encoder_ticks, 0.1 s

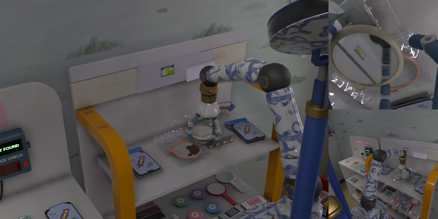R joints 2 23 3 91 -2 66 -118, 538 -2 73, 1 -1 -100, -49 87 -1, 111, tips 0 -75 147, 42 24 147, -56 38 146. Torso joints 537. Base. Camera -607 900 950, 75 -46 -47, -53 -85 -2
2076,2311,2085,3083,2026,2794,704,111,0,-75,147,42,24,147,-56,38,146,537,0,0,2048

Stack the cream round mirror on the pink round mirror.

2013,2309,2103,3112,2018,2768,794,99,1,-66,148,47,27,147,-50,24,147,537,0,0,2048
